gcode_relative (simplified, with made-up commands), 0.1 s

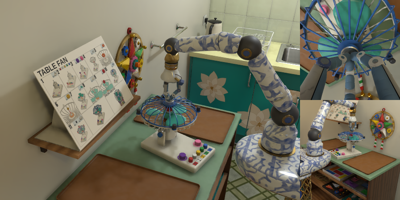R 567 42 282, 0 -1 -100, 92 38 0, 0, tips 0 -6 146, 8 4 146, -8 4 146. Base. Camera 95 1341 1007, 35 -81 -47, -91 -41 2

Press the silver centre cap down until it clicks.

G91 G1 X0.2 Y0.1 Z-5.8
M100 (index) -1.5 -1.0 -1.2
M100 (middle) 0.5 -0.5 -1.0
